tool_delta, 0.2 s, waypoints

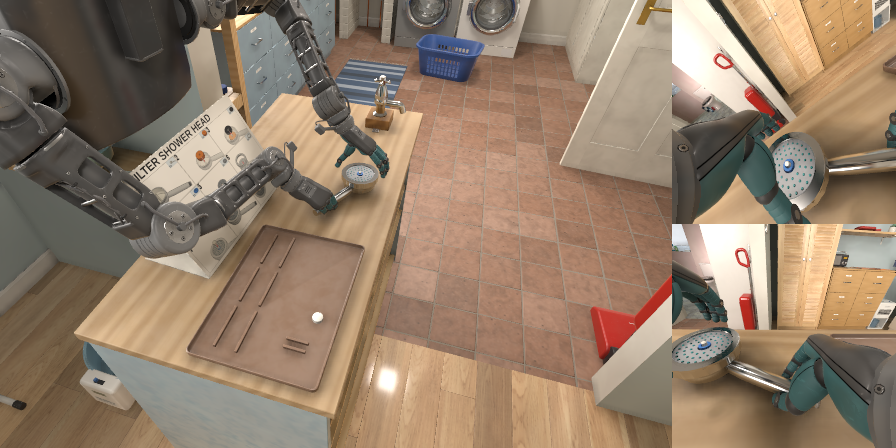R -21 768 881, 30 86 41, 81 0 -59, 9, tips 15 30 124, 15 62 125, 6 45 63, -10 43 56. L 75 727 990, 0 100 1, -94 0 33, 96, tips 15 25 116, 21 -118 116, 3 -119 118, -13 -120 114. Base. Camera 784, 0 69 72, 100 0 0

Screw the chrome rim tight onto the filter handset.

R500500500500500500491t500514496i502484495m500500500r500500500 L500499500501500453500t500500499i500499499m500500500r500500500 B500500500
